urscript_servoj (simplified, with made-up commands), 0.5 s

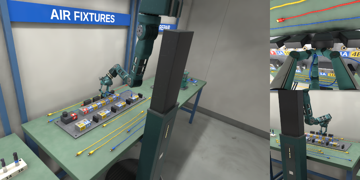R joints 22 5 92 47 -90 112, 419 -24 90, -5 19 -98, -60 -79 -12, 6, tips 0 -9 150, 9 5 150, -12 7 152. Torso joints 832. Base. Camera -463 875 730, 50 -76 -41, -80 -59 12
servoj([0.3785, 0.0917, 1.6065, 0.8230, -1.5719, 1.9461])
rq_move(245)
set_thumb([0.000, -0.009, 0.150])
set_index([0.009, 0.005, 0.150])
set_middle([-0.012, 0.007, 0.152])
set_torso([0.832])
set_base([0.000, 0.000, 0.0000])

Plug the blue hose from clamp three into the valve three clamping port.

servoj([0.3716, 0.0863, 1.5928, 0.8143, -1.5450, 1.9304])
rq_move(229)
set_thumb([0.000, 0.011, 0.137])
set_index([-0.017, -0.010, 0.129])
set_middle([0.017, -0.010, 0.128])
